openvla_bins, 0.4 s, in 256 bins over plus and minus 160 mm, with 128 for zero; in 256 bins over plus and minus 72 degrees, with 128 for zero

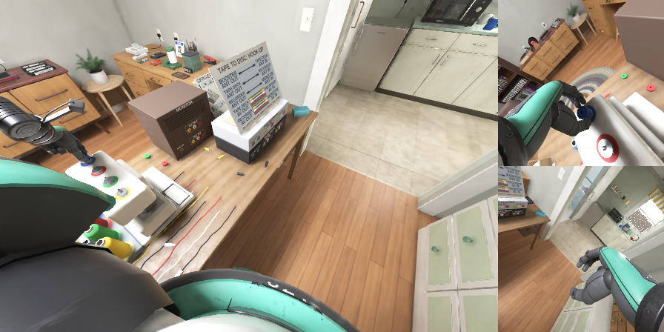R 476 10 110, 7 53 85, 33 -81 48, 44, tips 16 17 125, 24 76 125, 6 76 125, -10 40 66, -21 39 59. L -533 -34 530, 1 64 77, 72 53 -45, 30, tips 15 -24 125, 23 -69 125, 6 -69 126, -10 -40 66, -22 -39 60. Base. Head 20 48. Camera 643, -2 -64 -77

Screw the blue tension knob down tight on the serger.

128 128 128 128 128 128 117 128 128 128 128 128 128 128 128 128 128 128 128 128 128 128 127 127 128 128 87 78 61 128 124 128 128 130 128 128 132 128 128 128 128 128 128 128 128 128 128 128 128
